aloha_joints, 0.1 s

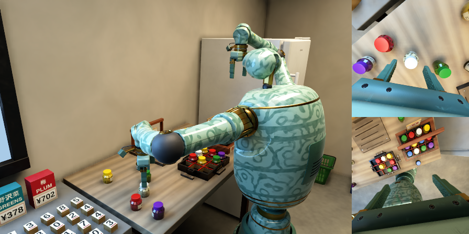R joints 147 40 -85 105 -100 145 -161, 332 -169 452, 0 0 -100, 0 -100 0, 110. L joints 58 93 -60 121 114 -94 -70, 360 444 78, 0 0 -100, 79 -61 0, 68. Torso joints 282. Base. Camera -373 994 642, 67 -67 -31, -70 -71 1
[1.014, 1.619, -1.056, 2.105, 1.982, -1.640, -1.229, 0.62, 2.573, 0.690, -1.479, 1.830, -1.752, 2.537, -2.816, 1.00, 0.282, 0.000, 0.000, 0.000]

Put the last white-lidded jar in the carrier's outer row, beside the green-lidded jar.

[1.006, 1.613, -1.063, 2.101, 1.965, -1.624, -1.233, 0.62, 2.573, 0.690, -1.479, 1.830, -1.752, 2.537, -2.816, 1.00, 0.282, 0.000, 0.000, 0.000]
